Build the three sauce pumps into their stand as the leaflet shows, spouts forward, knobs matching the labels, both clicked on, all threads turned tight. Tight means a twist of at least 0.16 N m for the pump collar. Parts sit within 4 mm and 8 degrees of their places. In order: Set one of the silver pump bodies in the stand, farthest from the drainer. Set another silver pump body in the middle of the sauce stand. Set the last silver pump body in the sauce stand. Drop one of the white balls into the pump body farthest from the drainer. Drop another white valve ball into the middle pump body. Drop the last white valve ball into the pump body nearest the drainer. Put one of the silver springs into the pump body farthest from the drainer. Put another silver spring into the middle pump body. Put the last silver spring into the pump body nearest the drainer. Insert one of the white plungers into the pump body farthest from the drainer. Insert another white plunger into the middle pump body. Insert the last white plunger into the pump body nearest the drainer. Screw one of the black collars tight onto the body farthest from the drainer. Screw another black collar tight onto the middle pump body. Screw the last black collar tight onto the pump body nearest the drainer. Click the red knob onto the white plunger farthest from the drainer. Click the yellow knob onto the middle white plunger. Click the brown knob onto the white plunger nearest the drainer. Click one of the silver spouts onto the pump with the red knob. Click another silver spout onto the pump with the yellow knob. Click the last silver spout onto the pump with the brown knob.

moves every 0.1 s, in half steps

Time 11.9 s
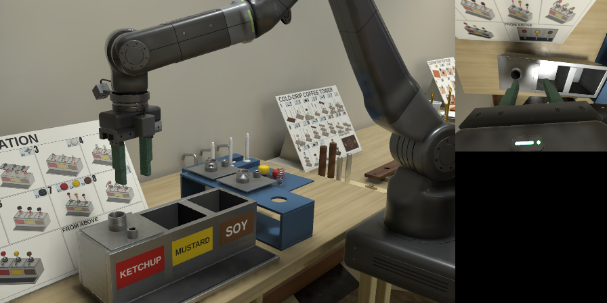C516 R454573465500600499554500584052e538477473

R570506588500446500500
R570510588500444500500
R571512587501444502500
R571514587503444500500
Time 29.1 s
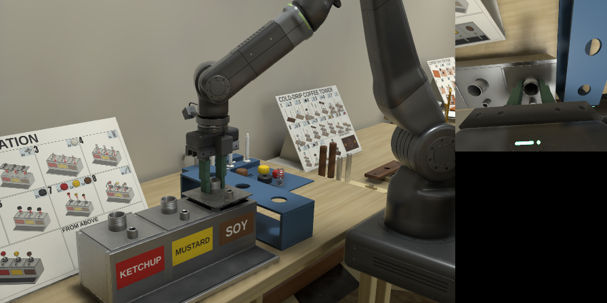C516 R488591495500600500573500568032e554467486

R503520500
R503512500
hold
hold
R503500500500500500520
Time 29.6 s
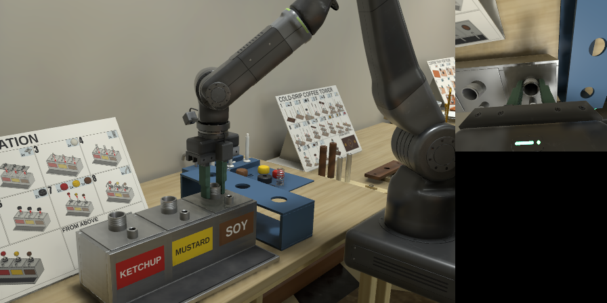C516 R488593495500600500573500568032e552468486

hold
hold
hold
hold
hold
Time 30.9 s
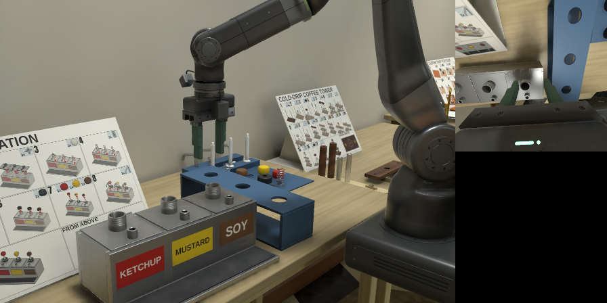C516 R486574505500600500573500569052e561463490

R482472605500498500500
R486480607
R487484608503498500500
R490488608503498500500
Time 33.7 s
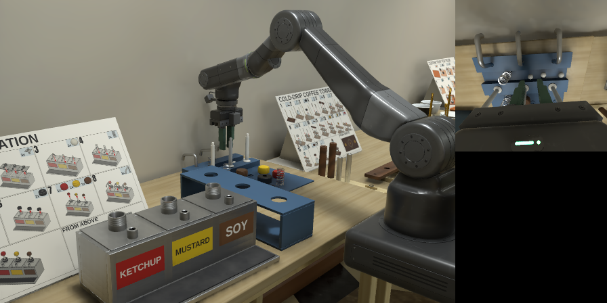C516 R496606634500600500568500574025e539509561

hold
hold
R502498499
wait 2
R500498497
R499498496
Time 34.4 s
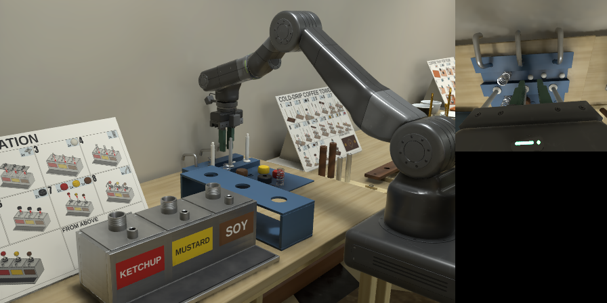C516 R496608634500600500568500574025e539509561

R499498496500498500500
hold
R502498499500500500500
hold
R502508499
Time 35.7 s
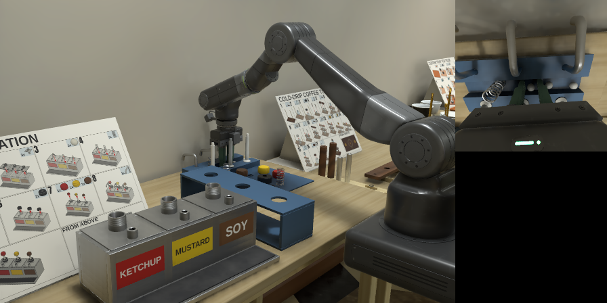C516 R496622633500600500567500574025e536516564

R500498497500500500486
hold
hold
hold
hold
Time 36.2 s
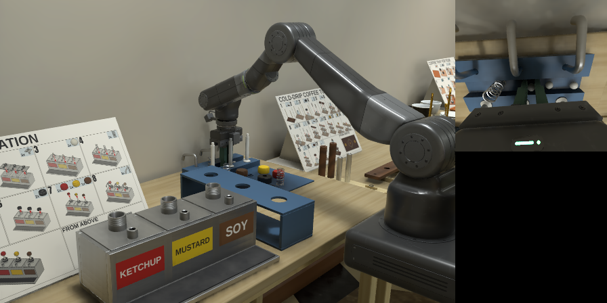C516 R496622633500600500567500574014e536516564

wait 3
R500480500
R500456500
R502426499
R503406498
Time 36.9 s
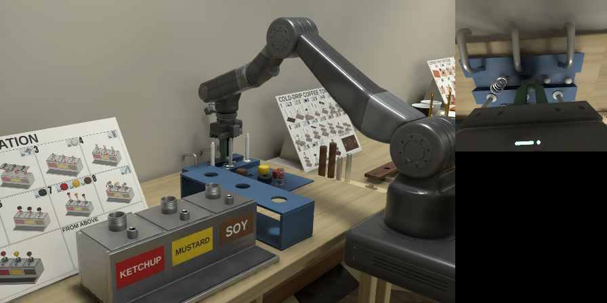C516 R496614633500600500567500574014e537512562

R502392499
R500390493
R493398470
R484412447
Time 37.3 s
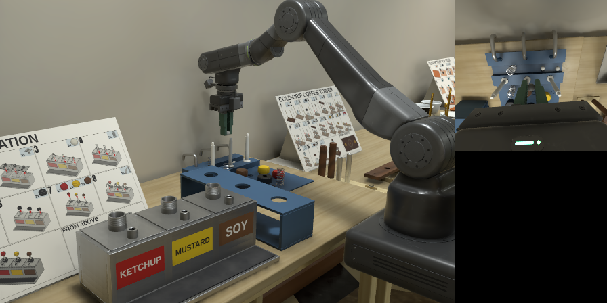C516 R495591631500600500567500574014e541501556

R479430423
R475446408
R472460401
R472470398
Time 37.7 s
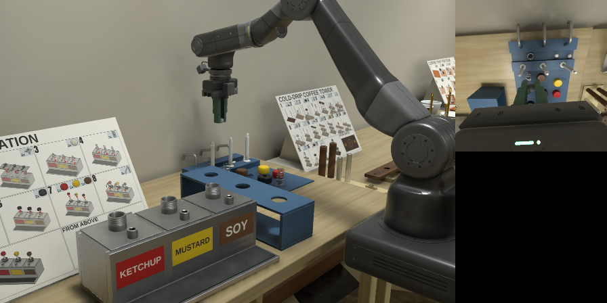C516 R490579613500600500567500574014e543489543

R471476396
R471478396
R470482395
R471486393
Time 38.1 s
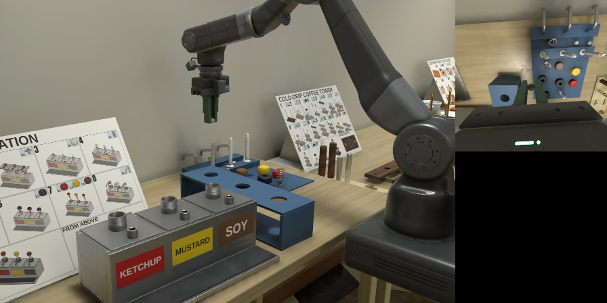C516 R483575590500600500567500574014e544480530

R471490393
R473490395
R473492395
R471494396
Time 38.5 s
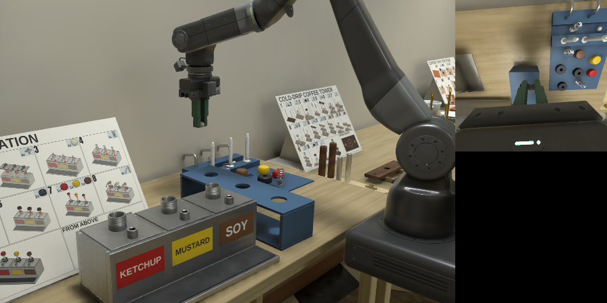C516 R477573568500600500567500574014e545475517

R470496395
R471498393
R473498395
R473500395
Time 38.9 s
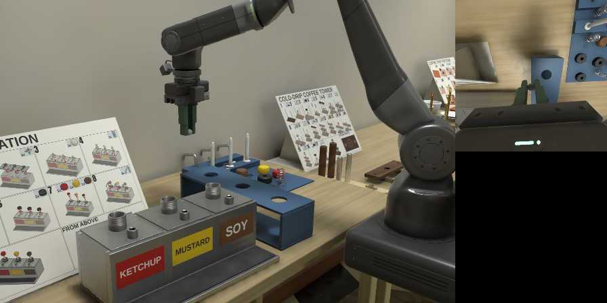C516 R470573545500600500567500574014e544473507

R473500395
R473502395
R473502395
R471504396
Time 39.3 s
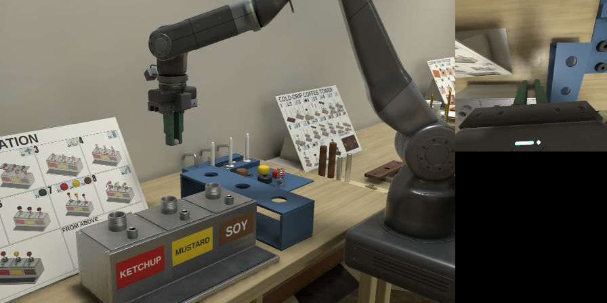C516 R464573522500600500567500574014e543473497

R471506396
R473506395
R473506395
R473508395
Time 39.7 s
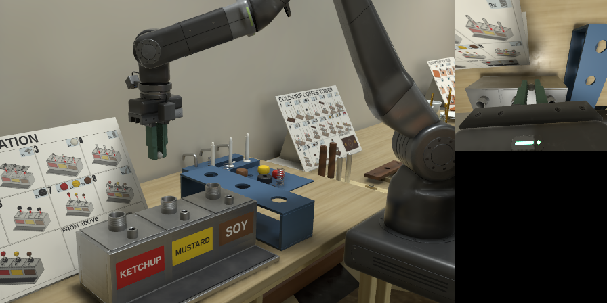C516 R457575499500600500567500574014e539475488

R471510396
R474510397
R474512397
R472514398
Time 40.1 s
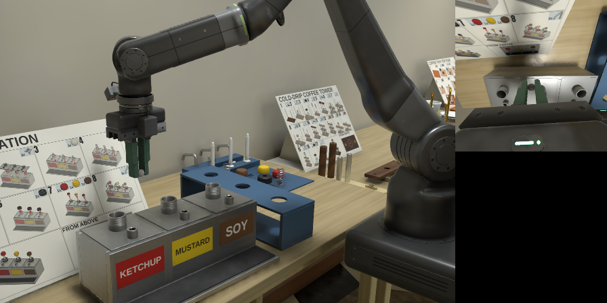C516 R451578477500600500567500574014e535479478

R472518398
R476520405
R482522431
R490520457
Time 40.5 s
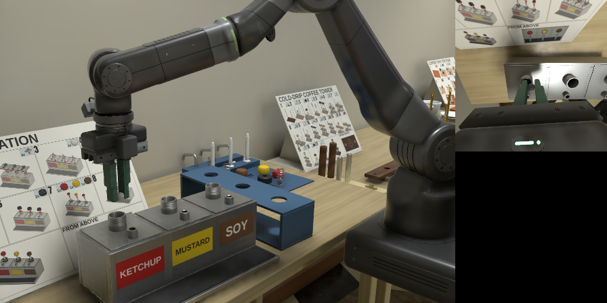C516 R445582457500600500567500574014e529486468

R495510481
hold
R503498500
hold
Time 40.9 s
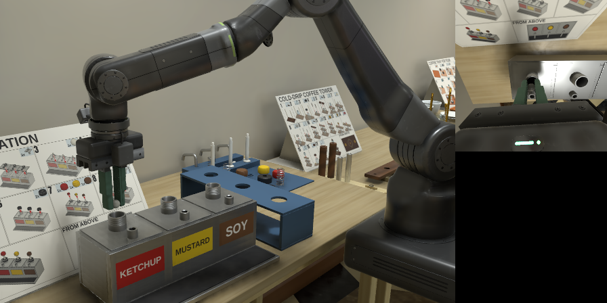C516 R444584455500600500567500574014e528487467

hold
hold
hold
R502498503
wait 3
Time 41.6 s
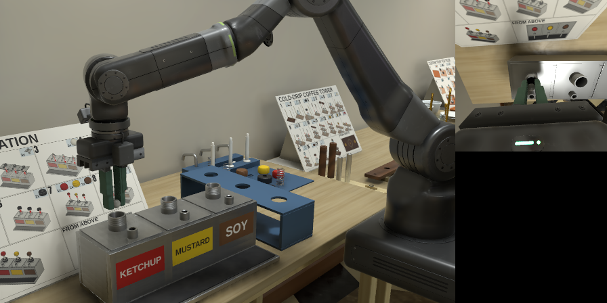C516 R444584455500600500567500574014e528487467

R501502502
R501506502
R501512502
R503516500500500500518
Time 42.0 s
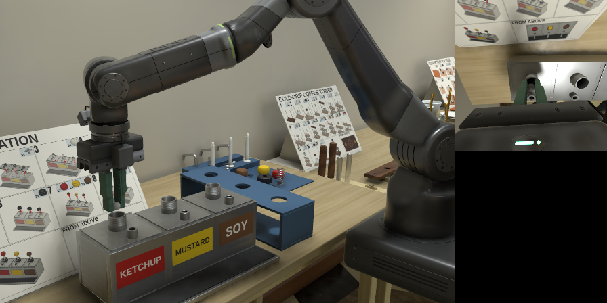C516 R444585455500600500567500574014e528488467

hold
R503502500
hold
hold
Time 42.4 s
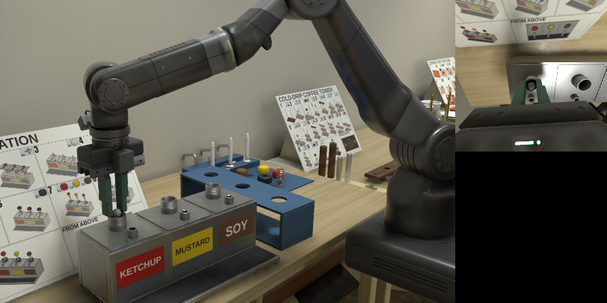C516 R444587455500600500567500574020e527488466

hold
hold
hold
R502480503
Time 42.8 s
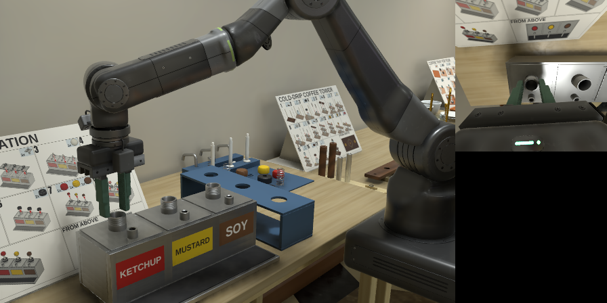C516 R444587455500600500567500574032e527488466

R503460510
R505442536
R509436564
R510444588
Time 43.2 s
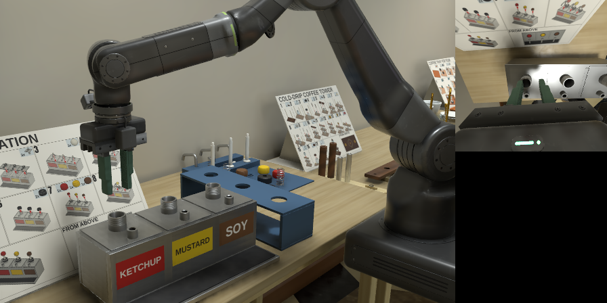C516 R445578460500600500567500574032e531484471

R512460599500502500500
R514474605
R517480608
R517486608
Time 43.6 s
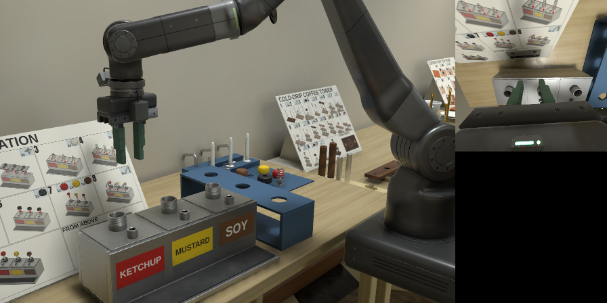C516 R447570482500600499568500574032e535479482

R520490608
R521496607
R524498607502502499500
R524498607
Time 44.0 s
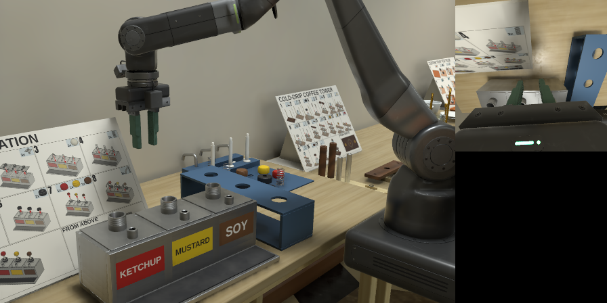C516 R451569508500600500568500573032e536477492

R524500607501502502500
R527502605
R530504605
R530506605
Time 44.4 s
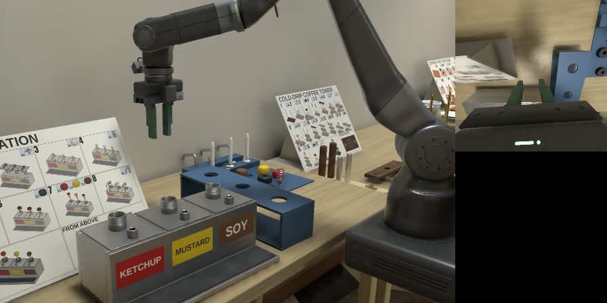C516 R456570528500600500569501573032e538477501

R532508604
R533510603500502500500
R536510603
R536510603
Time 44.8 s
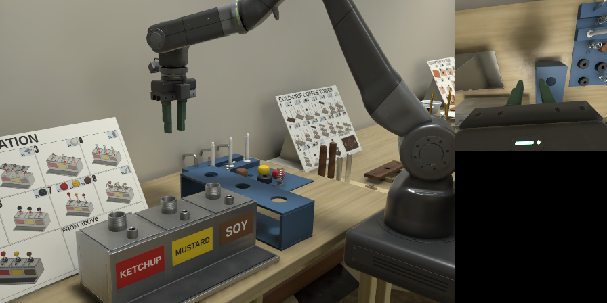C516 R463572553500600499569501572032e538478512

R536510603
R538512602502502499500
R540514602
R542514601
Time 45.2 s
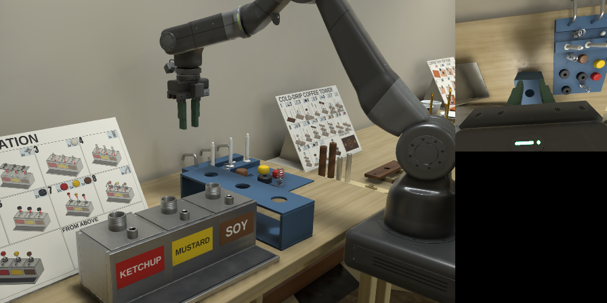C516 R470575573500600499570500572032e539481523

R542516598
R544516597
R544518597501502502500
R547518598
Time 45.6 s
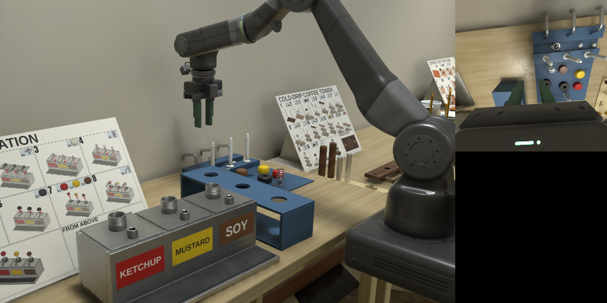C516 R480579597500600500570500571032e540486535

R548520596
R547520595
R549520594
R550524592502502499500
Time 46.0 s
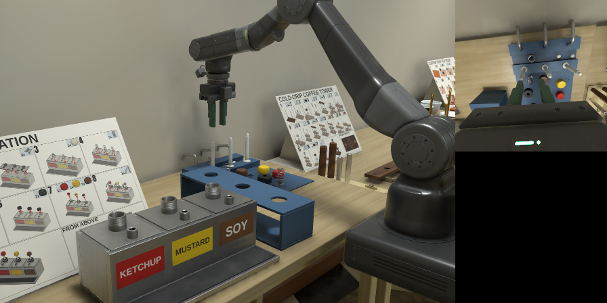C516 R489583616500600500571501571032e541493547

R552526591
R551532590
R547540582
R532566551
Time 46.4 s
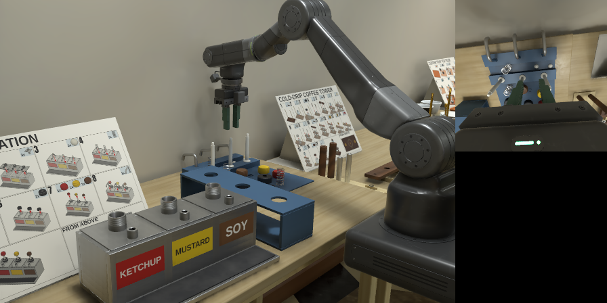C516 R501591637500600500571500570032e544503560

R513584520
R503574500
R500550497
R500524497
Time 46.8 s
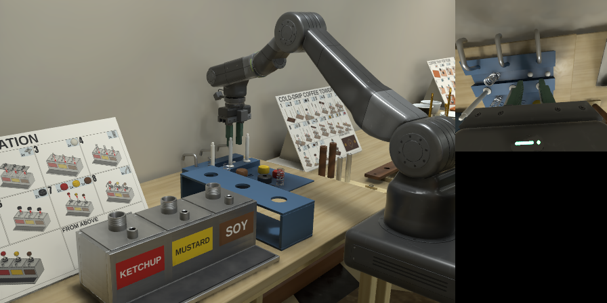C516 R503606640500600500571500570032e542510565

hold
R500498497
hold
R500498497
hold
R499498496
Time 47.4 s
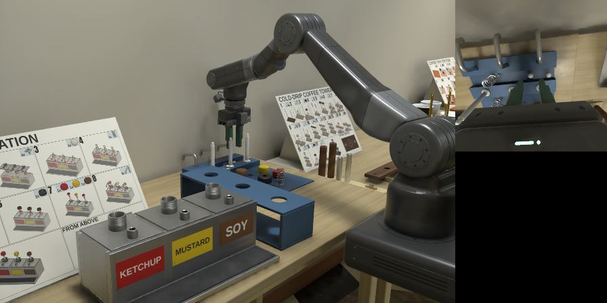C516 R503607640500600500571500570032e542511565

hold
R499498496
hold
hold
hold
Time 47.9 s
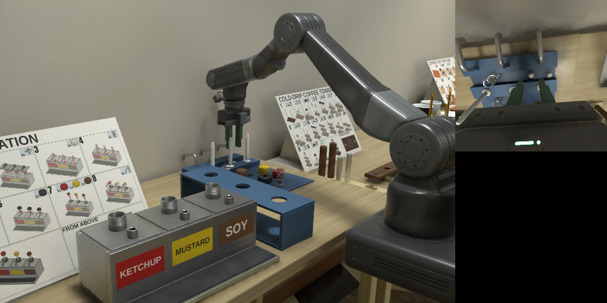C516 R502607640500600500571500570032e542510564

R502516499
R502536499
R500554497
R500560497
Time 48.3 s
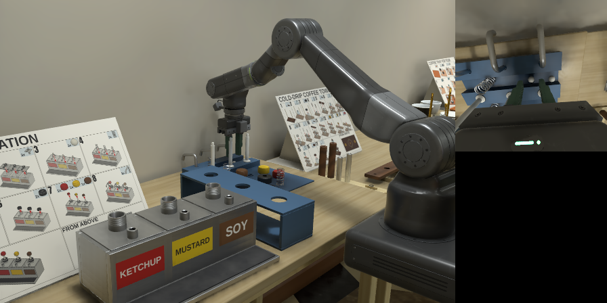C516 R502614640500600500571500570032e540514566

R500548497
R502530499
R502512499
hold
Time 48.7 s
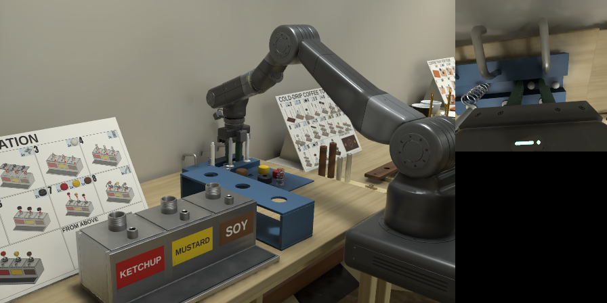C516 R502622640500600500571500570032e539518567

hold
R499498498500500500479
hold
hold
hold
